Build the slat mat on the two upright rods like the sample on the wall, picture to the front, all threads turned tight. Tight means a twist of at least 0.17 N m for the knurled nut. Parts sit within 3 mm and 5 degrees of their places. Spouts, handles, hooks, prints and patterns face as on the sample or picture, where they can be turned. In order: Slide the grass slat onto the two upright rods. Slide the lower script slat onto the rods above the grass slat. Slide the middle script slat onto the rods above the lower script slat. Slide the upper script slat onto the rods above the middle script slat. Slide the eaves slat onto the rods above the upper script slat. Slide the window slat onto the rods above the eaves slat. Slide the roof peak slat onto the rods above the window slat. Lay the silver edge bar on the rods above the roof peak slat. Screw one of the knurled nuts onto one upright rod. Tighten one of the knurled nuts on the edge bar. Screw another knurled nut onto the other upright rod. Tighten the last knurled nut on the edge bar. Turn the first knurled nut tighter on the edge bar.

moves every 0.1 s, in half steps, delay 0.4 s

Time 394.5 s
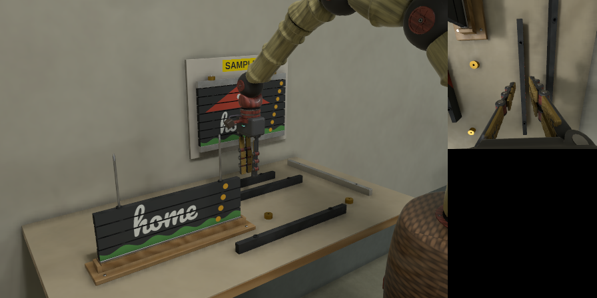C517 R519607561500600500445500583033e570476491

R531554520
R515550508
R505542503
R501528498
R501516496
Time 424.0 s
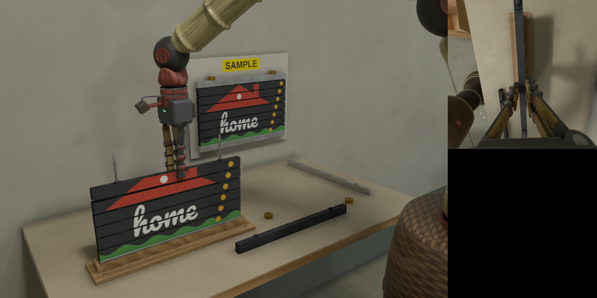C517 R470579485500600500445500583015e554457448

hold
hold
hold
R502488499
R502476499
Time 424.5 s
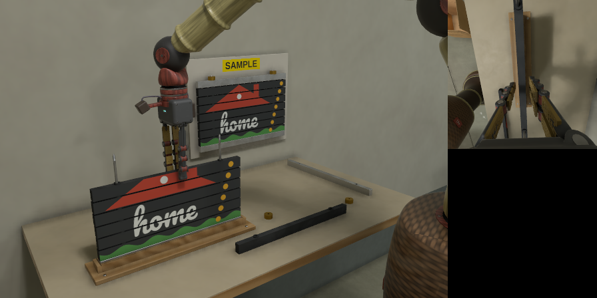C517 R470579485500600500445500583033e554457448

R502460499
R508450500
R522448496
R537450492
R565460488
R587470486
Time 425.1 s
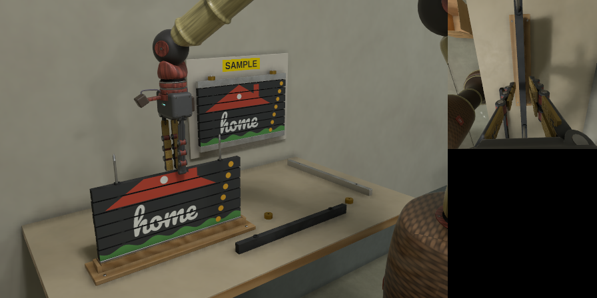C517 R470573484500600500445500583033e556455447

R603492489
R603514496
R597542504
R591558512
R585568515
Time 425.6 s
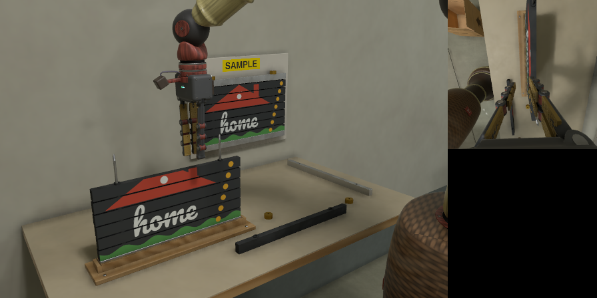C517 R487565482499600500445500583033e571444442

R583570520
R580572525
R579572529
R580568533
R579566536
